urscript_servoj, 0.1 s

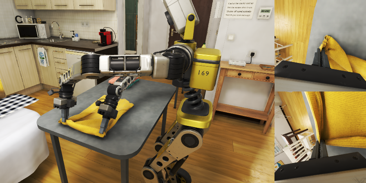R joints 66 -19 -100 63 -103 37 -98, 329 314 38, -3 67 -74, -1 -74 -67, 3. L joints 91 30 -123 60 -85 69 31, 561 315 41, 1 25 -97, 1 -97 -25, 4. Torso joints 401. Base. Camera -72 853 545, 35 -84 -41, -92 -39 2
servoj([1.1450, -0.3398, -1.7456, 1.0917, -1.7900, 0.6432, -1.7174]) # right
rq_move(248) # right
servoj([1.5935, 0.5159, -2.1550, 1.0413, -1.4876, 1.2115, 0.5452]) # left
rq_move(247) # left
set_torso([0.401])
set_base([0.000, 0.000, 0.0000])

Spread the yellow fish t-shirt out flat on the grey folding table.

servoj([1.1381, -0.3452, -1.7443, 1.0793, -1.7852, 0.6368, -1.7275]) # right
rq_move(255) # right
servoj([1.5879, 0.5118, -2.1560, 1.0315, -1.4894, 1.2092, 0.5399]) # left
rq_move(255) # left
